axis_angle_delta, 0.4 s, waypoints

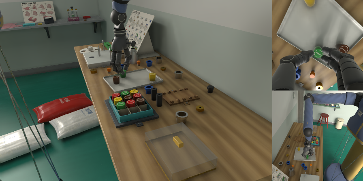R 660 -15 51, 0 0 -100, -94 -35 0, 24, tips 0 -24 177, 15 23 178, -15 23 178. Camera 92 -931 460, 52 73 -45, 80 -59 -4

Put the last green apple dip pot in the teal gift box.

position: -0.2 -0.6 4.5; gripper: 1.0; thumb: 0.0 0.6 -0.2; index: 0.0 -0.4 -0.1; middle: 0.0 -0.5 -0.1
